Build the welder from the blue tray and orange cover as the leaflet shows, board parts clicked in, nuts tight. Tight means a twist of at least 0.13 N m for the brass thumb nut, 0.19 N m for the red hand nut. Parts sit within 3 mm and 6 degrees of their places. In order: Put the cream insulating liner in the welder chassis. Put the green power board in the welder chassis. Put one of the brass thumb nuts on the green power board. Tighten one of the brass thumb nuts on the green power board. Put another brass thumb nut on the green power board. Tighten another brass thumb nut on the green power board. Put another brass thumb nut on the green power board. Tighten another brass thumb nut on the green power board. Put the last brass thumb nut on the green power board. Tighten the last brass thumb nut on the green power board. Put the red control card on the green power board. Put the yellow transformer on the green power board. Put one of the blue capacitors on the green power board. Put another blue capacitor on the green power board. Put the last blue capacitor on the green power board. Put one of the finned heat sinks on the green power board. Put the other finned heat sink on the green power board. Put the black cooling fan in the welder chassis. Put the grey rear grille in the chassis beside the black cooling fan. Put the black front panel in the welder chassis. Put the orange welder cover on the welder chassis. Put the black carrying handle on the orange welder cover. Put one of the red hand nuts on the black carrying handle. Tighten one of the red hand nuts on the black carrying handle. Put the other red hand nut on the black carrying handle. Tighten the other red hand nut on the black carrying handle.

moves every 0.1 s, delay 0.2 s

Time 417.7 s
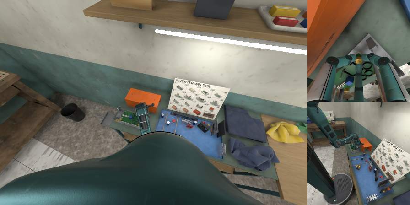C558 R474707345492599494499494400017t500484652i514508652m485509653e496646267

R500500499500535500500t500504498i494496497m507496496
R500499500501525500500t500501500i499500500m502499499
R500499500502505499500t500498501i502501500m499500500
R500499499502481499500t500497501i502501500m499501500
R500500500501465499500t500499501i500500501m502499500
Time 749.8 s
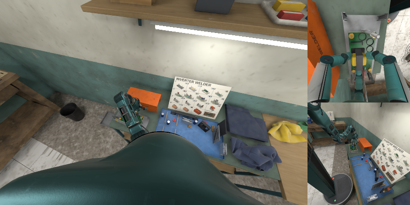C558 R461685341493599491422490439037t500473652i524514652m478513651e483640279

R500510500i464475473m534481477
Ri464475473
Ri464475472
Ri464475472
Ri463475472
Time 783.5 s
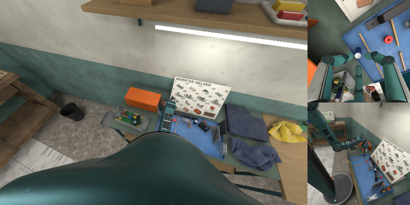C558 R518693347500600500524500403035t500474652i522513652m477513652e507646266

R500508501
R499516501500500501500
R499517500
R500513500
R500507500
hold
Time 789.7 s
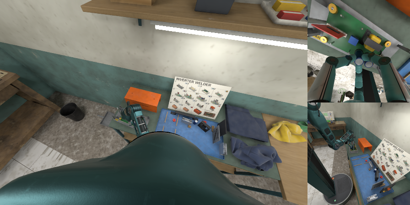C558 R454695329500600500593500463018t500484651i515509651m484509651e495647262

R500504500
R500503500
R500500500t500524485i468482475m533482474
Rt500526484i466482473m534481472
Ri466482473m534481472
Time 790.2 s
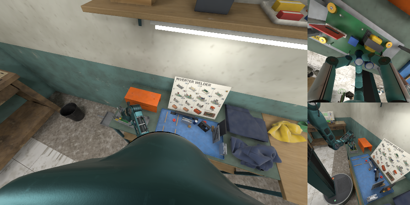C558 R454696329499600500593501463018t500484651i515509651m484509651e495647262

Rm534481472
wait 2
Rt500523486i469483476m532482475
R500503500t500519489i473485481m528485480
R500505500i473485481
R500507500t500523487i469483478m531483477
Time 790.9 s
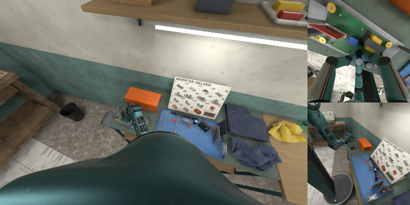C558 R454696329500600500593500463018t500484651i515509651m484509651e495647262

R500508500t500526484i466482473m534481472
Rt500528481i463480469m537479468
R501509500i464480469
Rt500528482i464480470m537479469
Rt500528481
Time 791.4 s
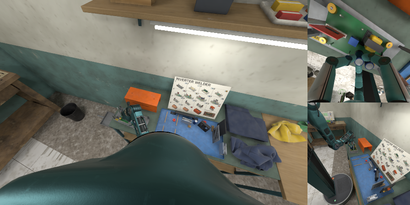C558 R453696330499600500593501463017t500484651i515509651m485509651e495647263

hold
hold
R500503501
R500505500t500522487i471483479m529483479
Rt500508497i489494495m511494495
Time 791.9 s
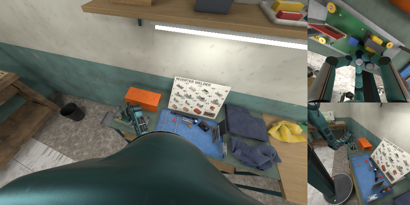C558 R454697330499600500593501463017t500484650i515509650m485509651e495647263

R501505500t500499500i500500501m500500501
Rt500499500i501500500m499500500
Rt500499500i501501500m499500500
Rt500499499i501501499m499501499
Rt500497499i503502499m498501499
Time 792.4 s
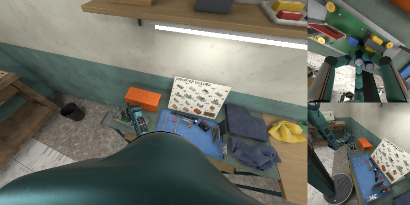C558 R454697329499600500593501463022t500482651i517510652m483510652e495647262

Rt500497499m498501499
Ri504502501m498501500
Ri504502501
hold
Ri504503501
Ri505503502
hold
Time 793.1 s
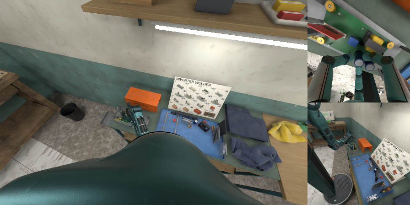C558 R454698329500600500593500463027t500478650i518510650m480512651e495647262

hold
R501484501i505503502
R501467501
R500455501t500499501i501501501
R501450500t500497502m498501501
R508449500t500497502
R518455500500501499500t500497501m498501501
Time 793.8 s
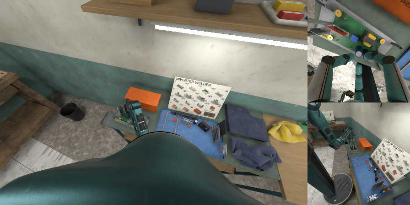C558 R454682329499600500593501463031t500478650i523513652m480512651e494647263

R534472500500502499500t500498501
R547490500501503499500
R553502499502503499500
R554508499502503498500i501500500
R553510500502503498500
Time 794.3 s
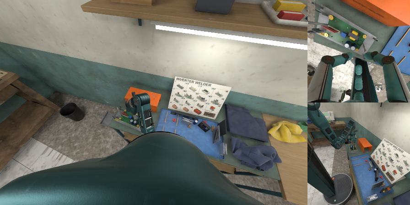C558 R471667329500600503592501460035t500474653i522513652m478513652e497646268

R552511500502503498500
R552511500502503499500
R553511500502503499500
R553511500502503498500
R553511499502503498500
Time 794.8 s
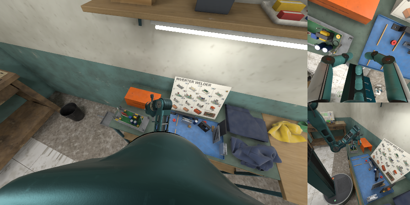C558 R498672329501600506590502455035t500474653i523513652m478513652e505648261

R553510500502503498500
R552510500502503498500
R552511500502503499500
R552511500502503499500
R553510500502503498500
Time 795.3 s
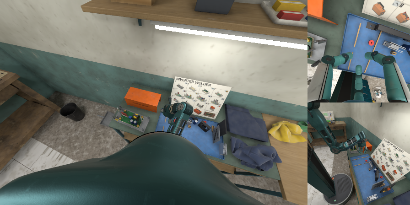C558 R530678330504599511587502450035t500474653i523513652m478513652e512647262

R553510500502502498500
R553510500502503499500
R552510500502503499500
R552510499502503499500
R552510499502503499500
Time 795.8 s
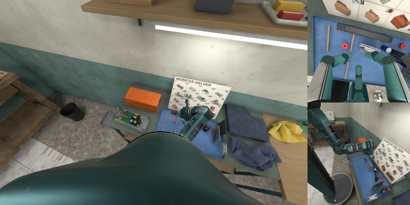C558 R559684330505599515584504446035t500474653i523513652m478513652e524644266

R546509500502502498500
R538508500502502498500
R526510500501502499500
R514511500
R505507500
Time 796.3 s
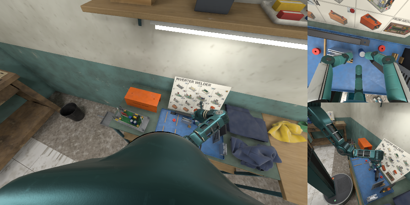C558 R584690330507598518581505442035t500474653i523513652m478513652e539636271

hold
hold
hold
hold
R500510500
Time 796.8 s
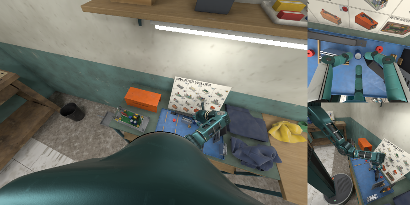C558 R586692330507598518581505442035t500474653i523513652m478513652e542634272

R500520501
R500521501
R500517501501500500500
R500510500
hold
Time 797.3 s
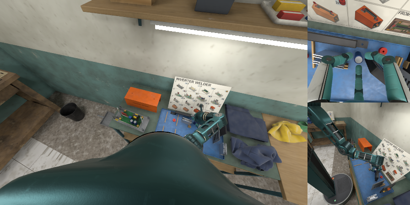C558 R586700331507598518581505442035t500474653i523513652m478513652e543634272

hold
Rt500503500i498499500m501499500
Rt500505500i493496500m503498500
Rt500505500i492495500
Rt500505500i496498500m503498500
Rt500505500i497498500m503498500
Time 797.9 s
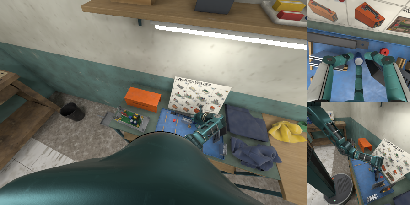C558 R586701331507598519581505442032t500477653i521512652m479512652e543634272

Rm503498500
Rt500500499i499500500m504498501
Rt500507497i492495496m507496497
Rt500519490i478487486m521488487
Rt500521489i476486484m523487484
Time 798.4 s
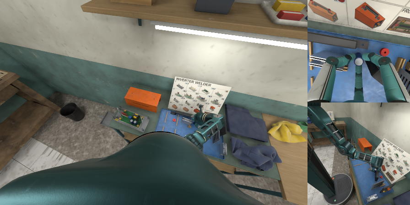C558 R586701331507598519581505442023t500481653i517510653m482510653e543634272

Rt500518491i480488487m520488487
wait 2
Rt500518491i479488487m521488487
hold
Rt500519490i478487486m522487485
hold
R500497500t500520489i477486485m523486484
R500483500t500521489i476486484m524486484
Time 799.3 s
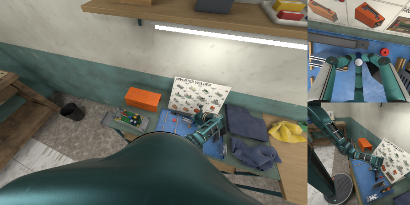C558 R586701331507598519581505442019t500483652i515508651m484509652e543634272

R497469500i475485483m525485483
R485464500500498500500t500523487i474484482m526484481
R471466501499497501500t500524487i473484481m527484480
R459474501499496501500m527484480
R451482501500495500500m527484480
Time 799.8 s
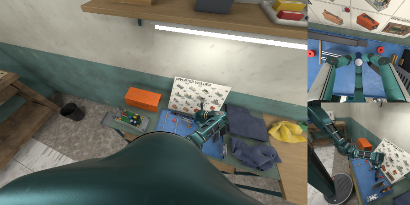C558 R583690331507598519582505443018t500483652i514508651m484509652e540636271

R447487501500494500500t500523487i474484481
R447487501500494501500
R448487502500494501500
R449487501500494501500
R449487501500495501500
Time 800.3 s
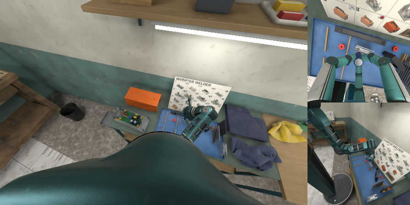C558 R558679331506598519587505451018t500483652i514508651m484509651e525643267

R448487501499495501500
R449487501500494501500
R449487501500494501500
R449487501500494501500
R449487502500494501500
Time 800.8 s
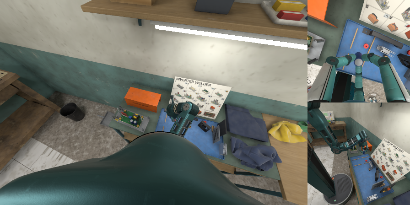C558 R532673331504598519591504459018t500483652i514508651m484509651e513647263

R449487501500495501500
R448487501500495501500
R448487501500494500500
R449487502501494501500
R449490502501494501500
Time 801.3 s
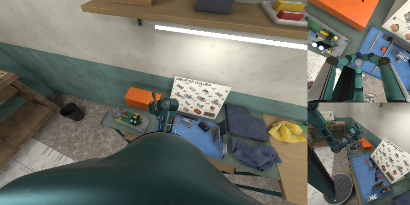C558 R500665331501598519595505470018t500483652i514508651m484509651e506647262

R450497501500494501500i474484482m527483480
R459515501500495501500
R470533501
R484545500
R496550499i475484482m527483480
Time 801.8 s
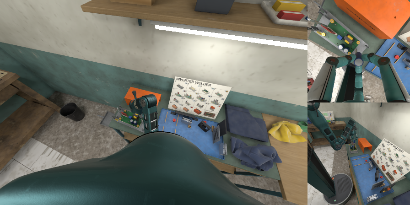C558 R475662332499598519598505479018t500483652i514508651m484509651e499647264

R502547499i475484482m527483480
R502541500i475484482m527483480
R501532501i475484482m527483480
R501522500i475484482m527483480
R501511500i475484482m527483480
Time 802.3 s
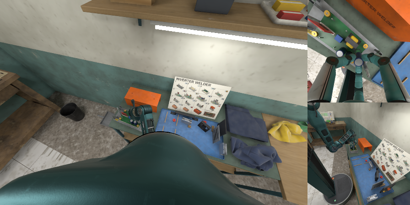C558 R469688331499598519598505481018t500483652i514508651m484509651e500649255

Ri475484482m527483480
R501500499500499500500i475484482m527483480
Ri475484482m527483480
R500500500i475484482m527483480
Ri475484482m527483480
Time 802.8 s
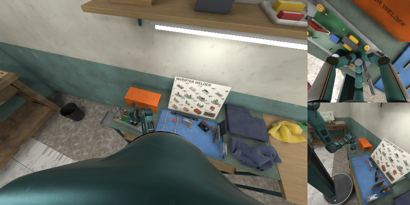C558 R469694331499598520598505481018t500483652i514508651m484509651e500649253

Ri475484482m527483480
Ri475484482m527483480
Ri475484482m527483480
R500501500i475484482m527483480
R500502501i475484482m527483480
R499503501i475484482m527483480
R499503500i475484482m527483480
R500503500i475484482m527483479
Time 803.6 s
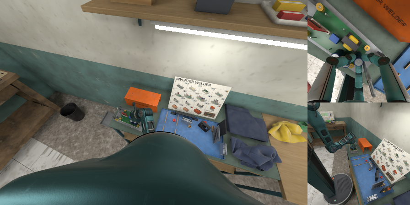C558 R469694332499598519598505481018t500483652i514508651m484509651e500649253

R501503500i475484482m527482479
R500503500i475483482m527482479
R500504500i475483482m527482479
R500504500i475483482m527482479
R500500500i475483482m527482479
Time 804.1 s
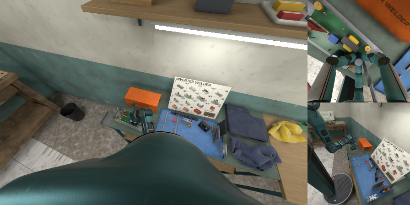C558 R469696332498598520598505481018t500483652i514508651m484509651e500649253

Rt500524487i475483482m527482479
Ri474483482m527482479
Ri475483482m527482479
Ri475483482m527482479
Ri475483482m527482479
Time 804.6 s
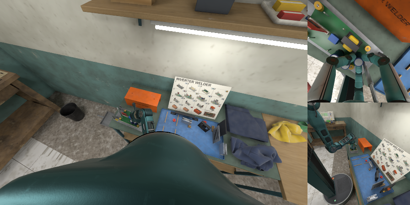C558 R469696331499598519598505481018t500483652i514508651m484509651e501649253

Ri475483482m527482479
Ri475483482m527482479
R500501501i475483482m527482479
R499502501t500523487i475483483m527482480
Ri475483483m527482480
R500501500i475483483m527482480
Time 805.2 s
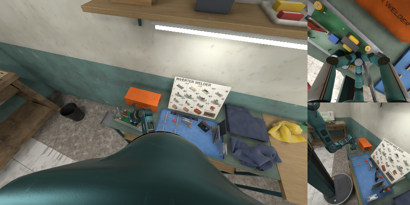C558 R469696332498598519598505481018t500483652i514508651m484509651e500649253

Ri475483482m527482479
R500502500i475483482m527482479
Ri475483483m527482480
R501501500i475483483m527482480
Ri475483482m527482479
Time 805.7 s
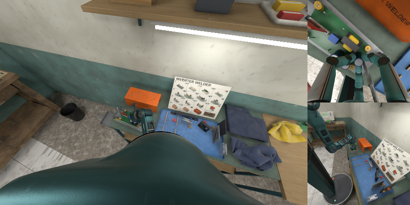C558 R469696332499598520598505481018t500483652i514508651m484509651e500649253

R501501501i475483482m527482479
R501501502i476483483m527482480
R500501503i476483483m526482480
R499501502i476483483m526482480
R498501502i476483483m526482480
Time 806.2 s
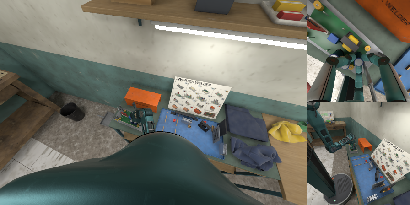C558 R469696332498598519598505482018t500483652i514508651m484509651e501649253

R498501501i476483483m526482480
R499501500i476483483m527481480
R499501499i475482482m527481479
R500501499i475482482m527481479
R501501499i475482482m527481479
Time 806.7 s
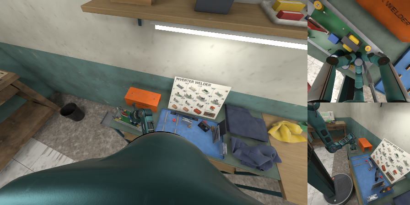C558 R469696332499598519598505481018t500483652i514508651m484509651e500649253

R502501500i475482482m527481479
R502500502i475482482m527481479
Ri475482482m527481479
R500499503i475482482m527481479
Ri475482482m527481479
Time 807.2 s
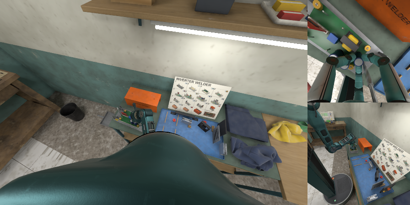C558 R470697331498598519598505482018t500483652i514508651m484509651e501649253

R499500501i475482482m527481479
R499500500i475482482m527481480
Ri476482482m526481480
Ri476482482m526481480
Ri476482482m526481480
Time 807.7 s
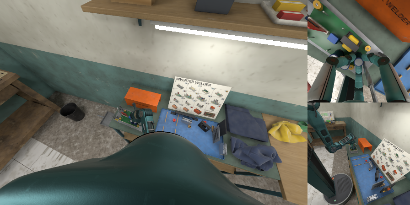C558 R469697332499598519598505481018t500483652i514508652m484509651e500649253

Ri476482482m526481480
Ri476482482m526481480
R500502501i476482482m526481480
R500503501i476482482m526481480
R500503500i476482482m526481480
Ri476482482m526481480
Ri476482482m526481480
R500503501i475482481m526481479
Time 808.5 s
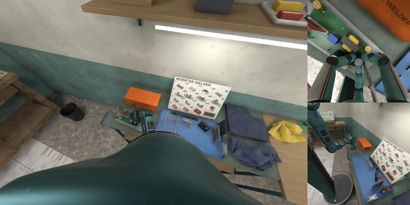C558 R469697332498598520598505482018t500483652i514508652m484509651e500649253

Ri475481481m526481479
R500500500t500524486i475481481m527481479
Rt500525486i474481481m527480479
Ri474481481m527480479
Ri474481481m527480479
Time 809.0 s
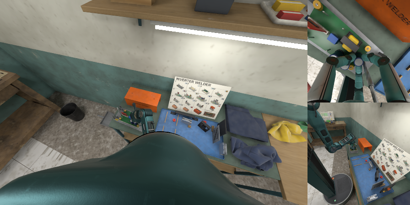C558 R469697332498598519598505481018t500483652i514508651m484509651e500649253

Ri474481481m527480479
Ri474481481m527480479
Ri474481481m527480479
R500503501i474481480m527480479
R500505500i474481480m527480479
R500507500t500525485i474481480m527480479
